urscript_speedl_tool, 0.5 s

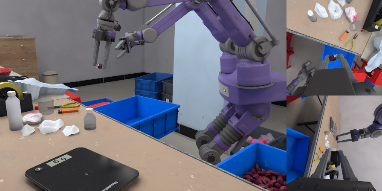R -122 107 1230, -24 25 -94, -20 -96 -20, 32. L -176 135 1005, -20 98 5, -90 -21 38, 34. Camera 333, 0 25 97, 100 0 0

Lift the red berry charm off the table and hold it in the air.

speedl(in_tool([-0.012, -0.008, 0.009, -0.10, -0.03, 0.03]), a=5) # right
rq_move(152) # right
speedl(in_tool([-0.269, 0.062, -0.019, 0.20, -0.67, -0.10]), a=5) # left
rq_move(153) # left
